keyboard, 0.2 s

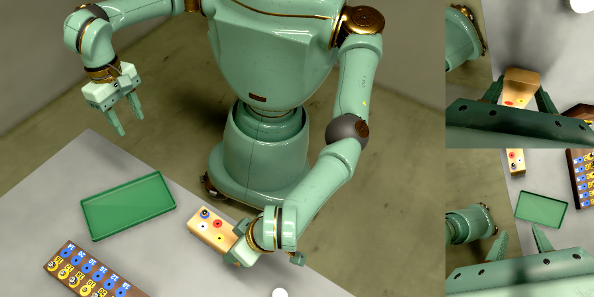R -206 646 599, 21 97 -15, -58 -1 -81, 50. L 35 820 386, -33 91 26, -62 0 -78, 60. Camera 851, 0 78 63, 100 0 0

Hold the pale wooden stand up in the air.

R> d1 s1 L> a4 r26 w3 q1 x16
